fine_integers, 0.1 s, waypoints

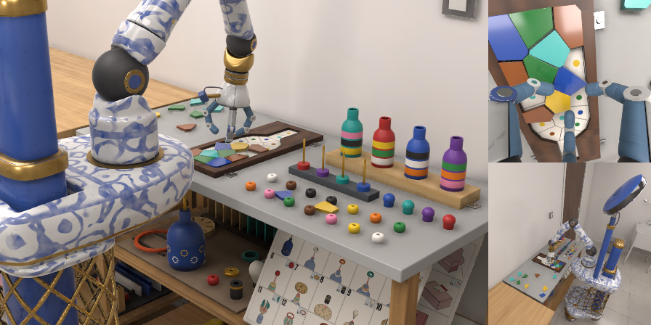R 457 122 41, -8 13 -99, 63 77 4, 52, tips 0 -34 135, 29 17 134, -29 17 134. Base. Camera -812 -1275 708, 64 67 -36, 72 -69 0
45726,12195,4140,-10125,-28416,-1364,5150,0,-3380,13501,2921,1693,13444,-2936,1653,13449,0,0,0

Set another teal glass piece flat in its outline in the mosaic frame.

41718,16434,4073,-18302,-24407,-439,5153,0,-3296,13492,2921,1674,13409,-2878,1608,13458,-9,41,7
